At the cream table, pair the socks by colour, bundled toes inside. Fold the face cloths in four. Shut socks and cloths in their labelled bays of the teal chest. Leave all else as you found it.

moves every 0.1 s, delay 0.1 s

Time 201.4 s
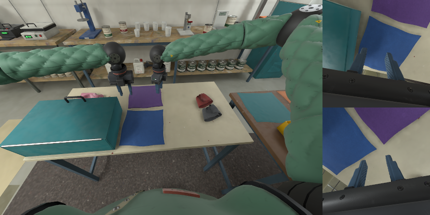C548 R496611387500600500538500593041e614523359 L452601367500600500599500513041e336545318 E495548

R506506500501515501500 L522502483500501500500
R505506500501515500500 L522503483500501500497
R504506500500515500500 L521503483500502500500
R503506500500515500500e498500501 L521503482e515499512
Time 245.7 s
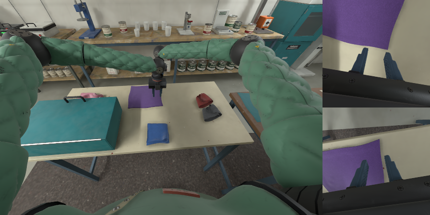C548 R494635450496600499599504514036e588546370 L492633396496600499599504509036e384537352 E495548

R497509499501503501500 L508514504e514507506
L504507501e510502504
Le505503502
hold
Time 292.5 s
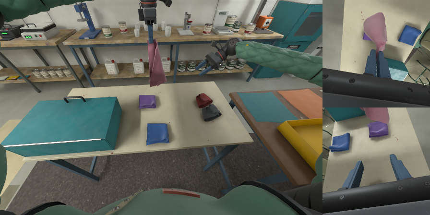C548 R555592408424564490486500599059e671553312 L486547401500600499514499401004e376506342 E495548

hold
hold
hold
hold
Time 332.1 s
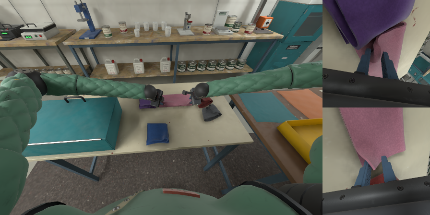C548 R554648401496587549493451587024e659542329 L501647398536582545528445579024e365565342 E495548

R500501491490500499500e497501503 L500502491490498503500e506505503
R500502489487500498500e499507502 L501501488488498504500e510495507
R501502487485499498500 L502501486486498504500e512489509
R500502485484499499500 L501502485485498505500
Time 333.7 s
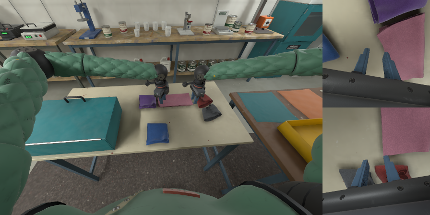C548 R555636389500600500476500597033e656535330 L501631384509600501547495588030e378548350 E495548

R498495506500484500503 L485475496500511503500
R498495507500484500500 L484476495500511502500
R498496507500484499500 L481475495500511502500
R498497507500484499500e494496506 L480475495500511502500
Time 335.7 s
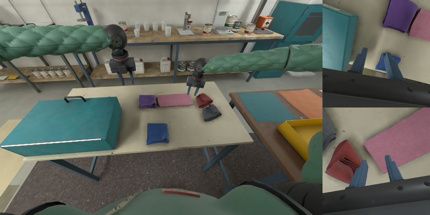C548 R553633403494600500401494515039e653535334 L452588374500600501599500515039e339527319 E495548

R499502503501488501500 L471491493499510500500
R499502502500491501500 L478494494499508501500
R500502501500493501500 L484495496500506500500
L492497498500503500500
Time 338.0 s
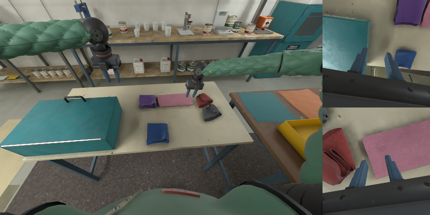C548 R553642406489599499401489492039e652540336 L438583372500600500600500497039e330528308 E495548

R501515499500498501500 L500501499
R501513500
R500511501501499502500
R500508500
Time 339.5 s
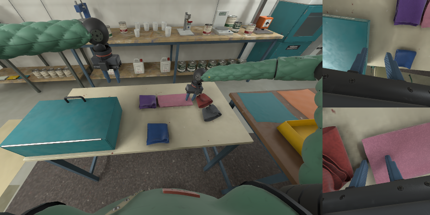C548 R553651407486599499401486490039e652545336 L438583372500600500600500497039e330528308 E495548

R500503499
R500503499
R499503499
R499503499
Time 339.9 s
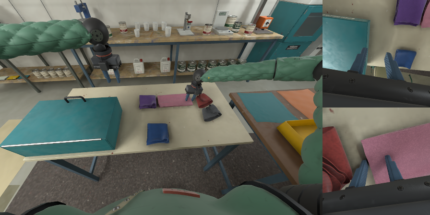C548 R553652407486599499401486490039e652546337 L438583372500600500600500497039e330528308 E495548

R499502499500500500495
R498502499
R496502499500500500489
R496502499
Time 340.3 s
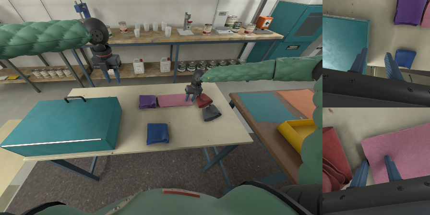C548 R553652407486599499401486490034e651546337 L438583372500600500600500497039e330528308 E495548

R496502498500500500493
R497502498
R497503498500500500494
R496503498
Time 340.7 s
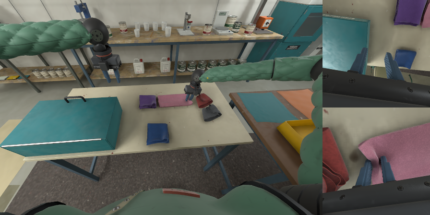C548 R551652407486599499401486490021e650546338 L438583372500600500600500497039e330528308 E495548

R497503498500500500494
R497503498
R497503498500500499494
R498503498500500499494
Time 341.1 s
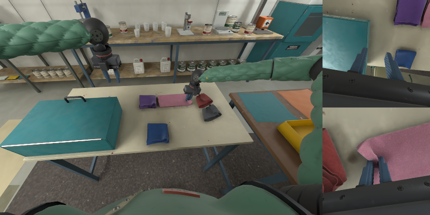C548 R550652406486599499402486490012e650546338 L438583372500600500600500497039e330528308 E495548

R499503499499500500495
R500503499499500500495
R500503498500500500495
hold
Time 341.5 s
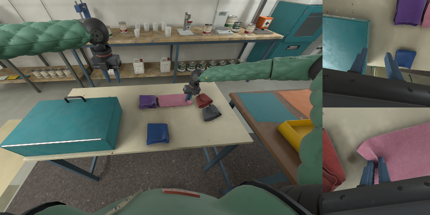C548 R549652407486599498402486490010e649546339 L438583372500600500600500497039e330528308 E495548

hold
hold
R499501499500500499500
R499497499
R497492498500500498500
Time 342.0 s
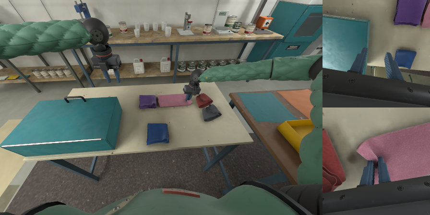C548 R549651406486599499401486490009e649546339 L438583372500600500600500497039e330528308 E495548

R496489498500500497500
R494485498500500497500
R493483498500500496500
R491483498500500495500
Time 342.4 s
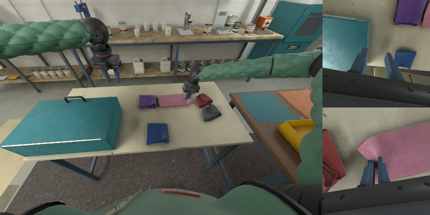C548 R548647406490599499401490490008e648543339 L438583372500600500600500497039e330528308 E495548

R489484499500500495500
R487485498501500495500
R485486498501500495500
R485488497501500495500e480489514
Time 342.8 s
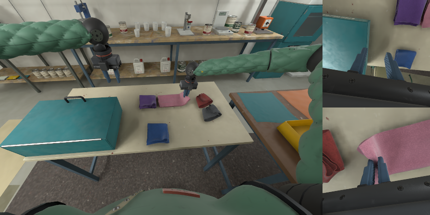C548 R543640406496600499401496490008e644539343 L438583372500600500600500497039e330528308 E495548

R484490497500500494500e478487515
R484492497500500494500
R483492498501500494500
R483494498501500495500
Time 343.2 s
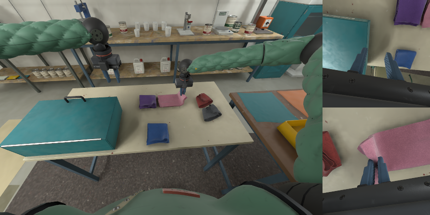C548 R536635405505600500401505490008e636533348 L438583372500600500600500497039e330527308 E495548

R482495497501500495500
R481496497501500494500
R482498497501500494500
R482501497500500494500
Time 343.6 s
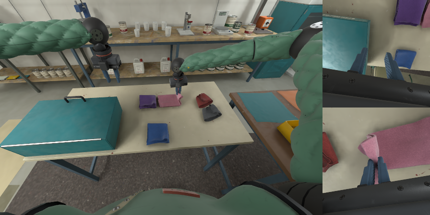C548 R529633404513599501401513490008e627531354 L438583372500600500600500497039e330527308 E495548

R482503497500500493500
R482504497501500493500e466496516
R483505497501500493500
R483506497501499493500
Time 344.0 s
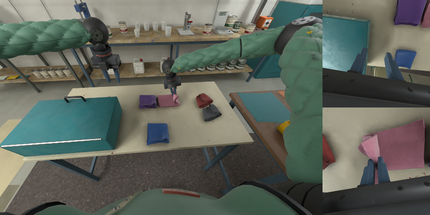C548 R521634403522598502403522490008e616529359 L438583372500600500600500497039e330527308 E495548

R483507497501499493500
R484507498501500493500
R484508498501500493500
R486510497501500493500
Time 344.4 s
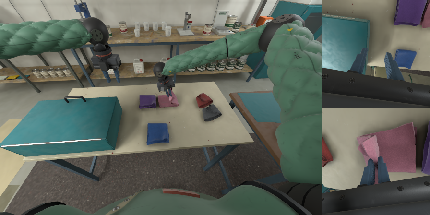C548 R514636403532595503406532490008e603529365 L438583371500600500600500497039e330527308 E495548

R486512497501500493500
R487513498501500492500
R488513498501500493500
R490513498501500494500
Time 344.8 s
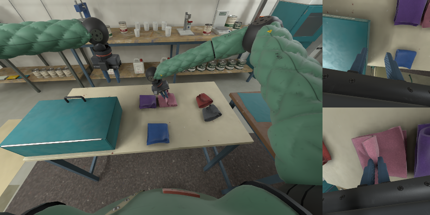C548 R508641402542591504410542490008e591531369 L438583371500600500600500497039e330527308 E495548

R493512498501500495500
R496510498501500496500
R498507499
R499504499500500499500
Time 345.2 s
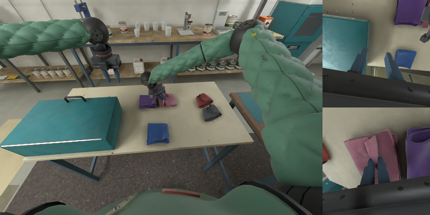C548 R504646401549587505414549491008e582533371 L438583371500600500600500497039e330527308 E495548

hold
hold
hold
hold
R501500499
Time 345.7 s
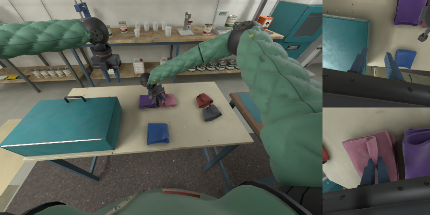C548 R503647401550586505414550491008e580534371 L438583371500600500600500497039e330527308 E495548

R502500499
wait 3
R501499499500500500510
R501498499501500500517
hold
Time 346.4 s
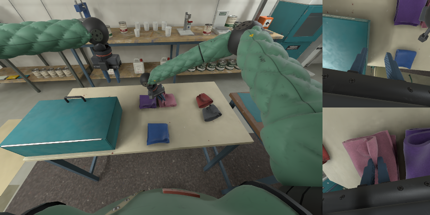C548 R504646401550586505414550491008e581534371 L438583371500600500600500497039e330527308 E495548

hold
hold
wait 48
R500500499500500502500
R498501499499500505500
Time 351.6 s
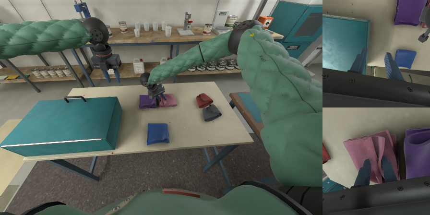C548 R504646401550586505414550492025e581534371 L438583371500600500600500497039e330527308 E495548

R497501499499500508500
R495502499499500510500e513504498
R494501499499500513500
R492501498498500515500
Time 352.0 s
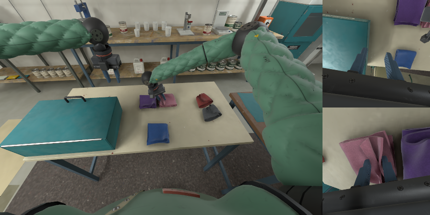C548 R502646401541591504409541491025e586535370 L438583371500600500600500497039e330527308 E495548

R491502498498500515500
R490502498499500515500
R490502498499500515500
R491500498499500514503
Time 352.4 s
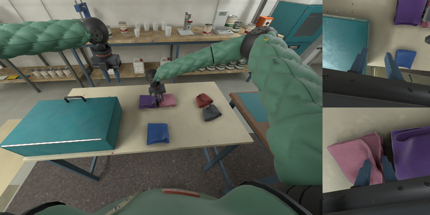C548 R498647401521598502403521490025e596538368 L438583371500600500600500497039e330527308 E495548

R493493498499500511500
R494484498499500508505
R495477499499500506500
R497474499499500505500e510492496
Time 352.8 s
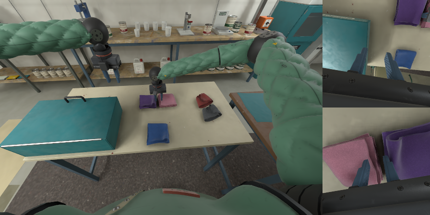C548 R494644400505600500401505490030e603541366 L438583371500600500600500497039e330527307 E495548

R501475499500501503500e509490496
R504476500500502501504e505488497
R508477500500503500500e507488496
R512478500500503500503e510491495
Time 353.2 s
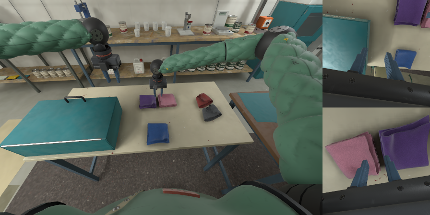C548 R494633401500600500400500491034e607536364 L438583371500600500600500497039e330527308 E495548

R516478501500503501500e514490493
R520478501500503500500
R524479501500503500500
R527478503500503500504
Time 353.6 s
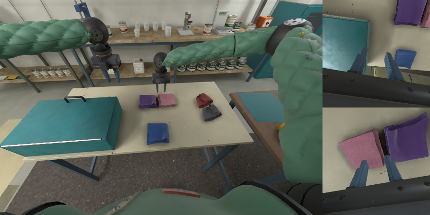C548 R500623401500600500400500496037e613531361 L438583371500600500600500497039e330527308 E495548

R530479503500503500500
R531479503500503500500
R532480503500503500500
R529483502500502500503e519492487
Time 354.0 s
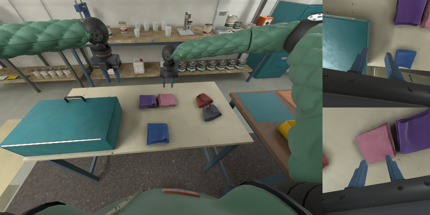C548 R512614403500600500400500500041e624527355 L438583372500600500600500497039e330527308 E495548

R524487502
R516491501500501500500
R509497500
R503499499
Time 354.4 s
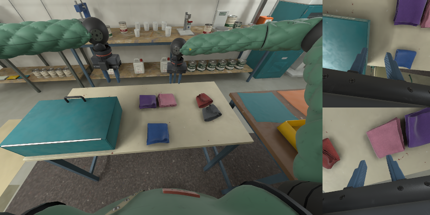C548 R522608404499600500400499502044e632524350 L438583372500600500600500497039e330527308 E495548

hold
hold
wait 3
R499501499
hold
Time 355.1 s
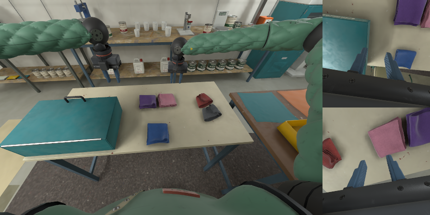C548 R522608404500600500400500503044e632524349 L438583372500600500600500497039e330527308 E495548

R500500499
hold
hold
R503500499500502500500
R506499499500504500503
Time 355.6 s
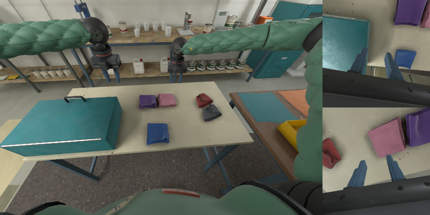C548 R522608404500600500400500503044e632524349 L438583372500600500600500497039e330527308 E495548

R509497499500507500500
R512496499500510500505
R515495499500511500500
R518495500500513500503
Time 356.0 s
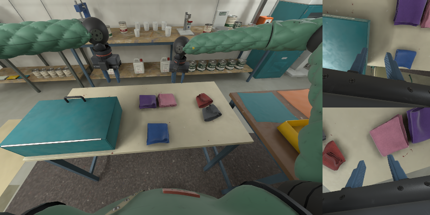C548 R525607404500600500401500512049e635524347 L438583372500600500600500497039e330527308 E495548

R518495500500513500500
R518495500500513500500e508497493
R518494499500514499500e509495492
R518494499500514499505e508497493
